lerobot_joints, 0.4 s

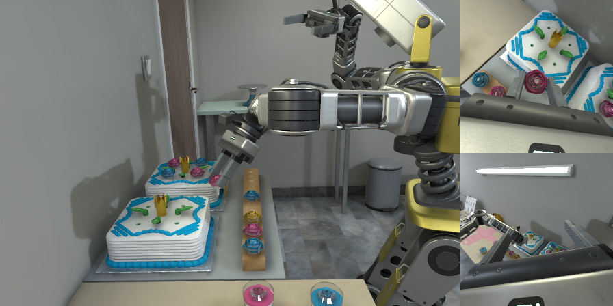R joints 81 47 -24 133 -98 65 19, 353 -71 1360, 57 82 -9, 80 -53 27, 110. L joints 101 49 -107 116 -123 97 115, 481 286 1006, 42 48 -77, 75 -66 0, 43. Torso joints 428. Base. Camera 114 1044 1344, 38 -87 -31, -92 -38 -5
{"right_j1.pos": 81.1, "right_j2.pos": 47.2, "right_j3.pos": -23.9, "right_j4.pos": 132.8, "right_j5.pos": -97.5, "right_j6.pos": 64.5, "right_j7.pos": 19.2, "right_grip.pos": 100, "left_j1.pos": 101.2, "left_j2.pos": 49.1, "left_j3.pos": -106.5, "left_j4.pos": 115.8, "left_j5.pos": -123.0, "left_j6.pos": 96.7, "left_j7.pos": 115.2, "left_grip.pos": 39, "t1.pos": 428.0, "forward.pos": 0.0, "left.pos": 0.0, "turn_left.pos": 0.0}

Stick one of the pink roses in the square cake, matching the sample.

{"right_j1.pos": 80.8, "right_j2.pos": 47.4, "right_j3.pos": -23.9, "right_j4.pos": 133.1, "right_j5.pos": -97.6, "right_j6.pos": 64.4, "right_j7.pos": 19.2, "right_grip.pos": 100, "left_j1.pos": 99.0, "left_j2.pos": 50.3, "left_j3.pos": -106.7, "left_j4.pos": 97.2, "left_j5.pos": -123.4, "left_j6.pos": 93.2, "left_j7.pos": 110.5, "left_grip.pos": 37, "t1.pos": 429.5, "forward.pos": 0.0, "left.pos": 0.0, "turn_left.pos": 0.0}
